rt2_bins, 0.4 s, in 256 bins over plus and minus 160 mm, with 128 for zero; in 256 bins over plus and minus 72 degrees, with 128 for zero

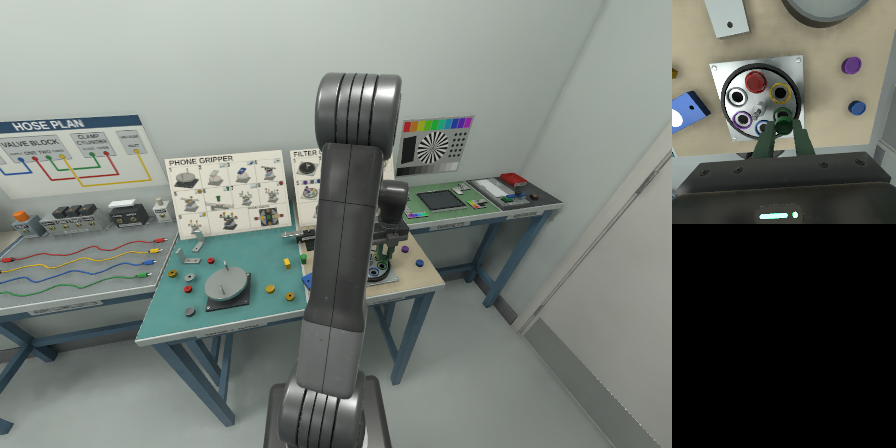R 480 -207 71, -1 0 -100, 13 -99 0, 24. Base. Camera -82 -8 648, 79 -6 -62, -8 -100 0

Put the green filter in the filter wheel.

0 128 128 124 128 128 128 254 128 128 128
